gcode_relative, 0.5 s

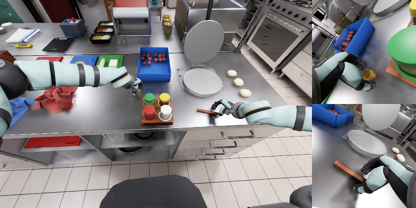R 432 -332 876, 10 32 -94, 95 -30 0, 40, tips 13 13 105, 18 65 106, 4 66 105. L 586 40 889, 0 0 -100, -91 42 0, 46, tips 13 -10 104, 18 -69 106, 3 -68 105. Base. Head -6 46. Camera 134 -9 1368, 60 -7 -79, -10 -100 1

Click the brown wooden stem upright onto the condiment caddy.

T1 G91 G1 X-0.3 Y0.7 Z-1.0 A-6.5 B2.2 C-0.6 S40.0
T2 G91 G1 X-0.5 Y0.5 Z-2.8 A0.0 B0.0 C0.0 S46.3
